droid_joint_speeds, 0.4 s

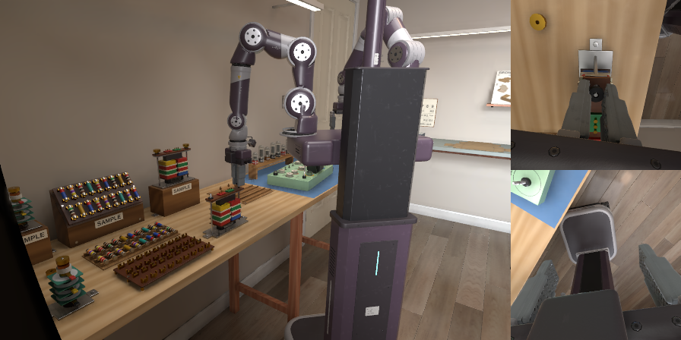R joints -17 0 26 118 0 36 17, 335 -102 303, 0 0 -100, 0 -100 0, 94. L joints 78 -1 61 114 -1 5 48, 103 396 156, 0 0 -100, -82 -58 0, 17. Torso joints 818. Base. Camera -1015 508 498, 95 -15 -26, -15 -99 0

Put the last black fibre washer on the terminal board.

[0.00, 0.00, 0.00, 0.00, 0.00, 0.00, 0.00, 0.00, 0.01, 0.07, 0.05, -0.06, -0.02, -0.06, 0.02, 0.91, 0.000, 0.000, 0.000, 0.000]
